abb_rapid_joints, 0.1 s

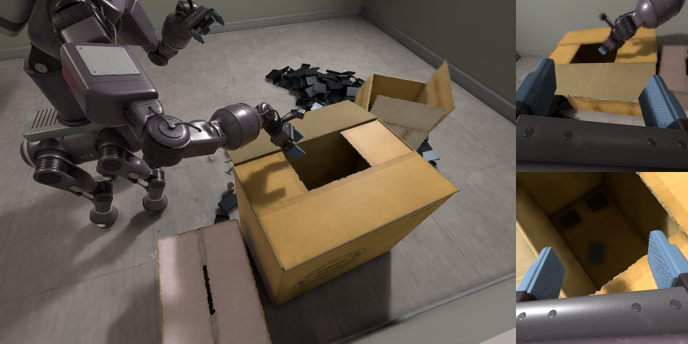R joints 62 75 -34 97 12 -59 -106, 808 -467 621, 67 -39 -63, -36 -92 19, 94. L joints 58 26 -13 138 -127 54 -38, 606 -9 859, 38 -92 -7, -86 -32 -40, 94. Torso joints 17. Camera 493 -1018 1254, 18 59 -79, 96 -29 0
T_ROB_R: MoveAbsJ [62.2,75.5,-34.1,97.0,12.4,-59.4,-105.8], vmax, fine, tool0;
T_ROB_R: g_MoveTo 94.0;
T_ROB_L: MoveAbsJ [58.4,25.7,-13.5,138.3,-126.8,53.8,-37.7], vmax, fine, tool0;
T_ROB_L: g_MoveTo 94.0;
Set_torso [16.7];

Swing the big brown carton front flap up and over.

T_ROB_R: MoveAbsJ [55.9,78.6,-34.7,106.2,1.6,-61.1,-102.4], vmax, fine, tool0;
T_ROB_L: MoveAbsJ [58.4,25.7,-13.5,138.3,-126.9,53.8,-37.6], vmax, fine, tool0;
